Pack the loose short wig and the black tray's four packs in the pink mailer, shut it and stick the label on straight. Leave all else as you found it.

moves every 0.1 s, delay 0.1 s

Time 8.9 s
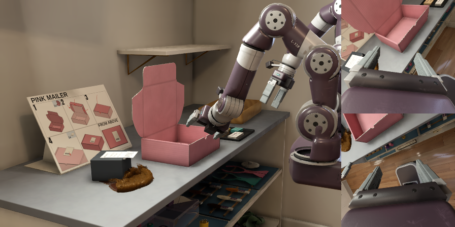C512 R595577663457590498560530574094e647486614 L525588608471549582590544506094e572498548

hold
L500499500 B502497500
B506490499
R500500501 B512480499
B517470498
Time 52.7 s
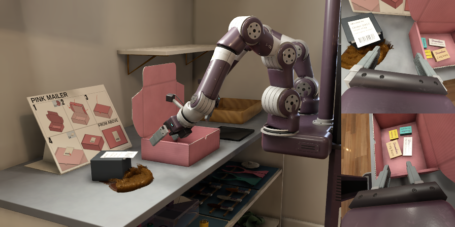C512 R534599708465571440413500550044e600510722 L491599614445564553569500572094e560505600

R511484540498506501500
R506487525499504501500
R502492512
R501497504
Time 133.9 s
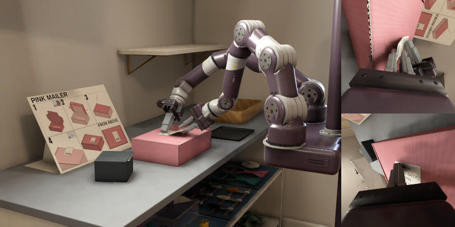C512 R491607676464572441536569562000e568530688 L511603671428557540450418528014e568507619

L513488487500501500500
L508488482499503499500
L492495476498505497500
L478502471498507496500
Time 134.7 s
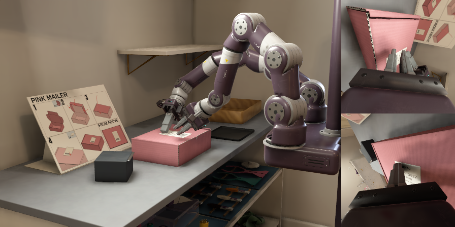C512 R492607676464572441536569562000e568530688 L503602654438564546449423538014e561503605

L500511498
L501507500
hold
L501503500499500500500
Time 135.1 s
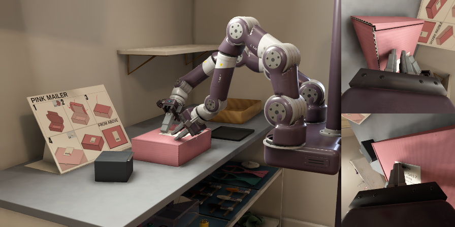C512 R492607676464572441536569562000e568531688 L503606653439563547449423538013e559505607

R500500500
hold
hold
R500500500500501500500 L501504500
R500500503
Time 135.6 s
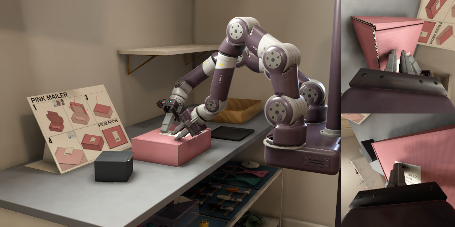C512 R492607676464572441536570562000e568531688 L503606653438563547450423538013e559506607

R502501510500501499500
R506501518
R511502523
R516502522
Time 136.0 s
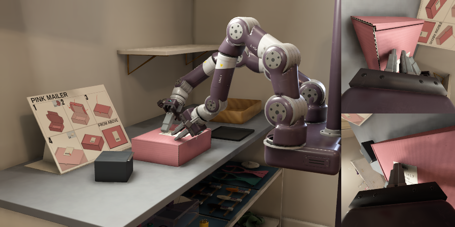C512 R493607680464572441537570561000e569531691 L503606653438563547450423538013e559506607

R521502511
R524502498
R521502488
R513502481
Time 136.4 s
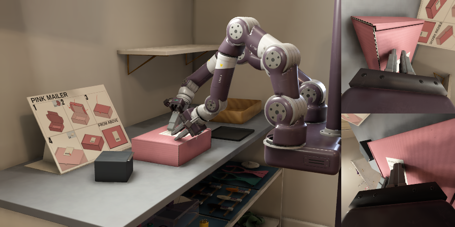C512 R501607683463572441537570561000e573525692 L503606653438563547450423539013e559506607

R501502476
R492502472
R490502472500500499500
R495502474 L501504500
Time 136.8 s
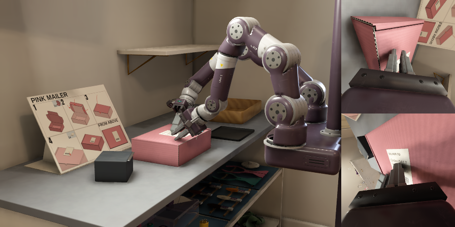C512 R500607674463572441537569562000e573524686 L503606653438563547450423539013e559506607

R508502477 L501504500
R519502484
R523502495
R521502508
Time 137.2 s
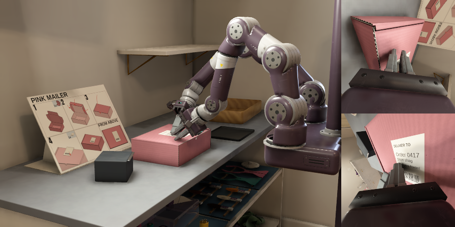C512 R504607667462572442537569562000e575519683 L503606653438563547450423538013e559506607

R519502519
R517502524
R514502523
R510502518
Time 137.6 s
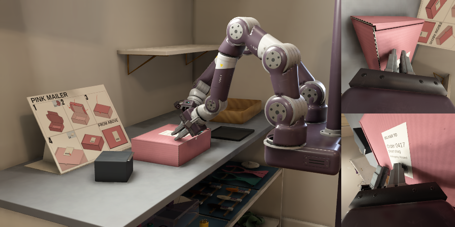C512 R511607673463572441537570561000e578518688 L503606653438563547450422538013e559506607

R506502511
hold
hold
R502498504 L500500499
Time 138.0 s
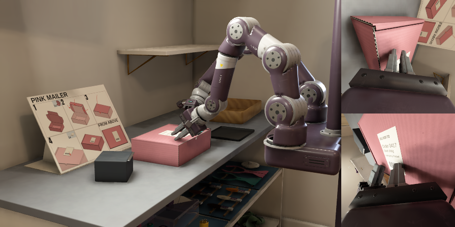C512 R513607676463571440537570561000e579518689 L503606653438563547450422538013e559506607

R503494505 L499494497
R506486510 L493484490
R511478516500500500540 L486474481500500500540
R520475527500500500540 L478469469500500500540
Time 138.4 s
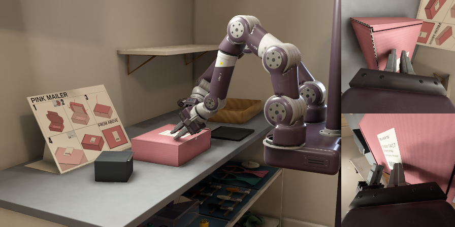C512 R514604680463572441538569561000e582515690 L500601651439564547449423539014e561502601

R526476537500500500540 L471468461500500500540
R529477543500500500540 L467469459500500500540
R529477544500499500540 L469472462
R528478543500499500516 L476479470
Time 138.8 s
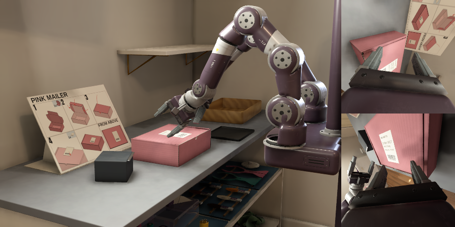C512 R525594696463572441538570561089e592510697 L488588635439564547449423539094e562495589

R526481538 L486487480
R520486528 L493493490
R513491518
R506495508
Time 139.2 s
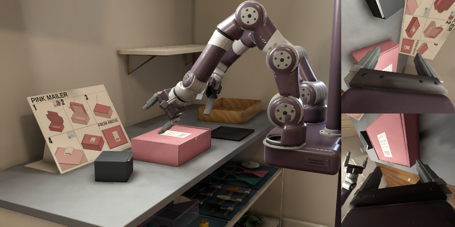C512 R535587710463572441537570561094e597509702 L482584627439564547449423539094e561494587

R502498502
hold
hold
hold
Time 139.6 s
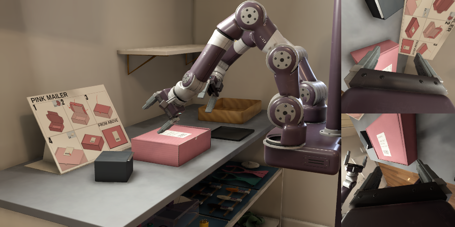C512 R536586711463572441537570561094e597509702 L482584627439564547449423539094e561494587

hold
L501499500
hold
L501499500
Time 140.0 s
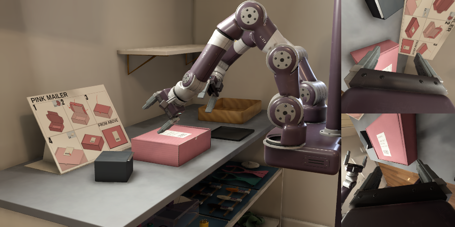C512 R536586711464572441537570561094e597509702 L482584628439564547449423539094e561494587

hold
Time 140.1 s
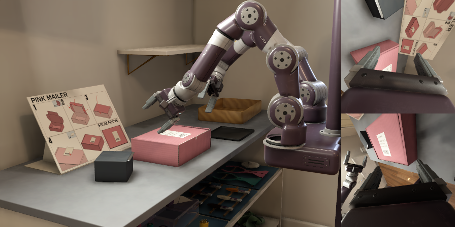C512 R536586711464572441537570561094e597509702 L482584628439564547449423539094e561494587

hold
hold
hold
hold
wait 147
done
